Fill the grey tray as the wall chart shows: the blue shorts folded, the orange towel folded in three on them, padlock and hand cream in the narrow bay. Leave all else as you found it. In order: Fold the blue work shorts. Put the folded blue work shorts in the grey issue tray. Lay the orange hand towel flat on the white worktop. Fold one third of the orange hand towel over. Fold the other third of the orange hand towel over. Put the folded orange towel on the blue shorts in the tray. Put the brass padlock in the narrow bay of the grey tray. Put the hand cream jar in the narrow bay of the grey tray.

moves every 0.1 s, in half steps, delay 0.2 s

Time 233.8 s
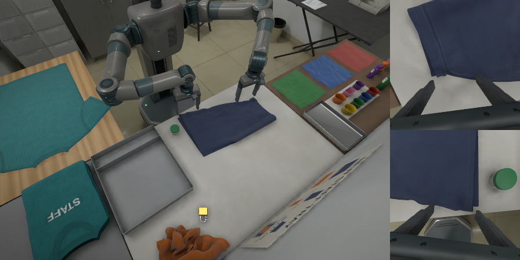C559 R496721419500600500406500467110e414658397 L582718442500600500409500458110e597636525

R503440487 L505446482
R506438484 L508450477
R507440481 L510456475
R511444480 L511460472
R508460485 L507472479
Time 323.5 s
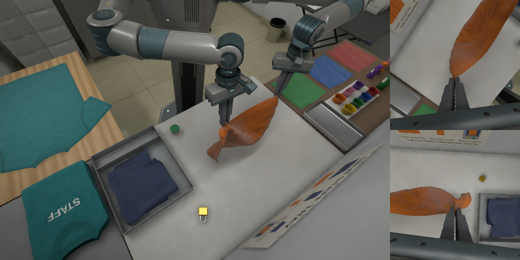C559 R533644346508599485412500453004e446580381 L593653390498600491402500520004e657586453

hold
hold
hold
hold
hold
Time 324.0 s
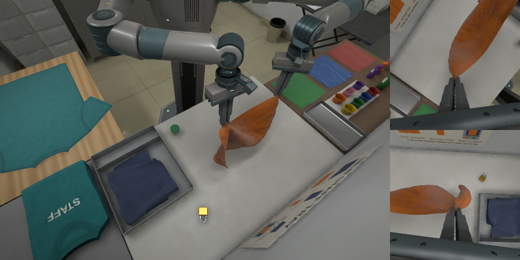C559 R533644346508599485412500453004e446580381 L593653390498600491402500520004e657586453

hold
hold
hold
hold
hold
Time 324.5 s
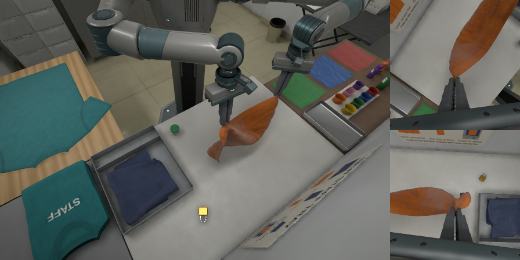C559 R533644346508599485412500453004e446580381 L593653390498600491402500520004e657586453

hold
hold
hold
hold
hold
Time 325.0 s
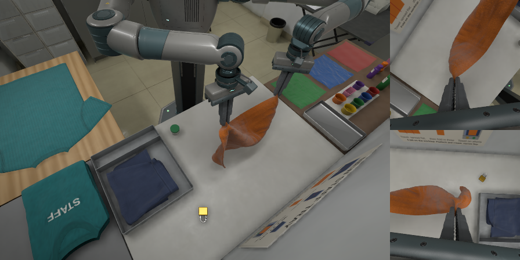C559 R533644346508599485412500453004e446580381 L593653390498600491402500520004e657586453

hold
hold
hold
hold
hold
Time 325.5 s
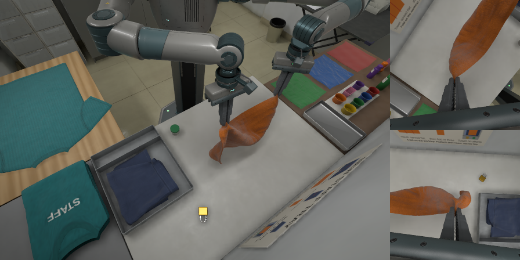C559 R533644346508599485412500453004e446580381 L593653390498600491402500520004e657586453

hold
hold
hold
hold
hold
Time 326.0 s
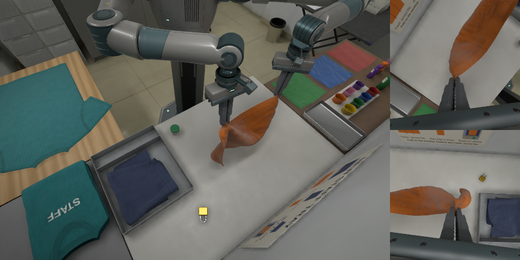C559 R533644346508599485412500453004e446580381 L593653390498600491402500520004e657586453

hold
hold
hold
hold
hold
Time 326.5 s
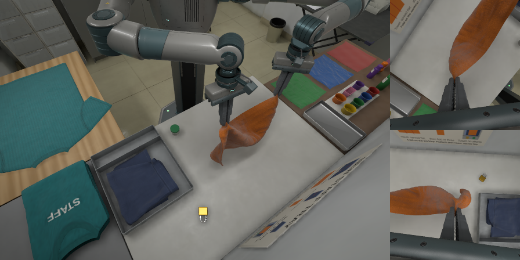C559 R533644346508599485412500453004e446580381 L593653390498600491402500520004e657586453

hold
hold
hold
hold
hold
